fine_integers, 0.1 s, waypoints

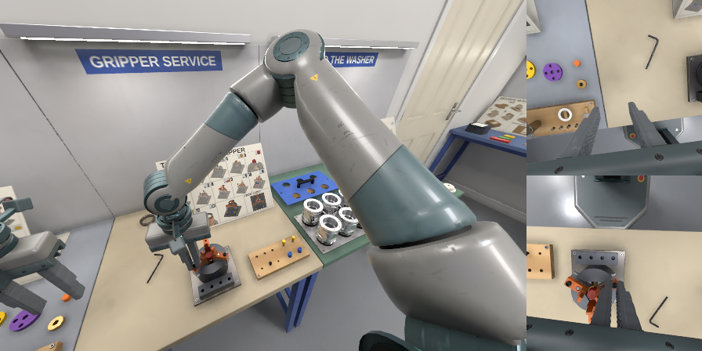R 458 32 106, 0 0 -100, 11 99 0, 9. L 460 295 161, 0 0 -100, 0 -100 0, 54. Base. Camera 137 -35 588, 75 -34 -57, -41 -91 0
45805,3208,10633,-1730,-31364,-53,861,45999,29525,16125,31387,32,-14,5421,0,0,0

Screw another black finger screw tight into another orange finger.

45812,3221,10703,-14566,-27835,-20,0,45936,29529,16110,31396,32,-7,5421,-16,16,-2
